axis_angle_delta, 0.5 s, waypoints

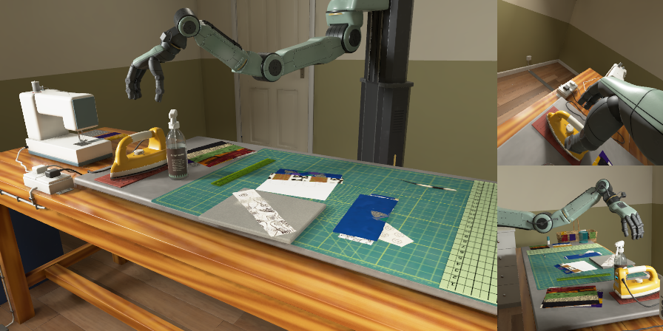R 865 285 274, 15 12 -98, 85 -52 7, 77, tips 20 8 149, 27 105 150, 5 104 150, -16 105 146. Camera 758 1589 454, -16 -93 -32, -98 18 -4

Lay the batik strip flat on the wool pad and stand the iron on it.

position: 4.0 -5.8 -5.2; rotation: 0.27 0.13 -0.95 13.5; gripper: 7.1; thumb: 0.0 0.3 -0.1; index: 0.0 -0.4 0.0; middle: 0.0 -0.3 0.0; ring: 0.0 -0.4 0.0
